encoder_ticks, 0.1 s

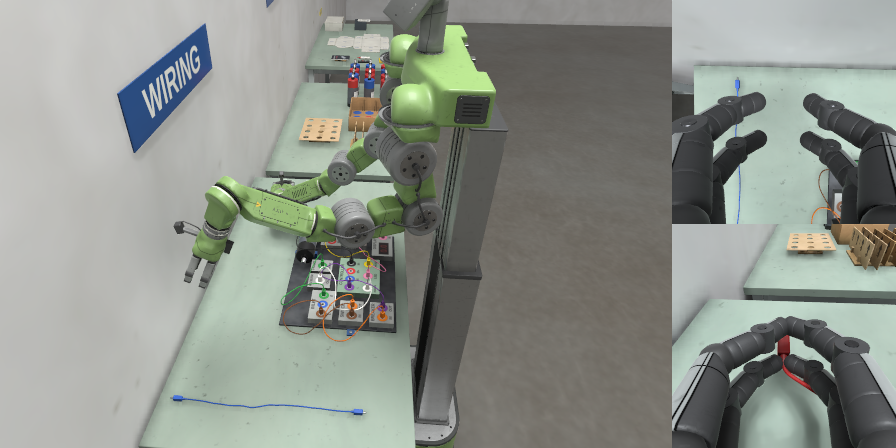R joints 10 17 16 28 -57 -81 -132, 518 -506 875, 9 -95 -31, -100 -9 1, 0, tips 18 -2 146, 18 6 147, -18 7 147, -18 -9 147. L joints 20 -16 90 45 48 -119 113, 570 334 1135, 41 0 -91, 0 -100 0, 30, tips 18 23 147, 18 -23 147, -18 -23 147, -18 23 146. Torso joints 831. Base. Camera 162 1173 1925, 7 -80 -59, -100 -8 0
2159,2243,2230,2363,1396,1126,545,0,18,-2,146,18,6,147,-18,7,147,-18,-9,147,2270,1868,3078,2561,2599,689,3337,30,18,23,147,18,-23,147,-18,-23,147,-18,23,146,831,0,0,2048

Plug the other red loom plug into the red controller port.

2160,2174,2283,2409,1404,1128,511,0,18,35,114,18,-46,94,-18,-46,95,-18,45,95,2271,1866,3079,2562,2599,688,3337,30,18,23,147,18,-23,147,-18,-23,147,-18,23,146,831,0,0,2048
